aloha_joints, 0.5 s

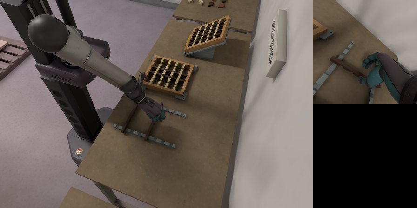R joints 52 52 42 125 29 -26 -64, 478 -65 859, 0 0 -100, 100 0 0, 32, tips 15 23 124, 24 71 125, 7 71 125, -10 40 66, -21 39 60. Torso joints 731. Base. Camera 680 -572 1697, -21 56 -80, 93 36 0
[0.909, 0.916, 0.727, 2.181, 0.506, -0.462, -1.112, 0.34, 0.015, 0.023, 0.124, 0.024, 0.071, 0.125, 0.007, 0.071, 0.125, -0.010, 0.040, 0.066, -0.021, 0.039, 0.060, 0.731, 0.000, 0.000, 0.000]

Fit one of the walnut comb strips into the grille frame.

[0.905, 0.935, 0.725, 2.178, 0.497, -0.477, -1.109, 0.32, 0.015, 0.026, 0.124, 0.024, 0.069, 0.125, 0.007, 0.069, 0.125, -0.010, 0.040, 0.065, -0.021, 0.039, 0.060, 0.731, 0.000, 0.000, 0.000]
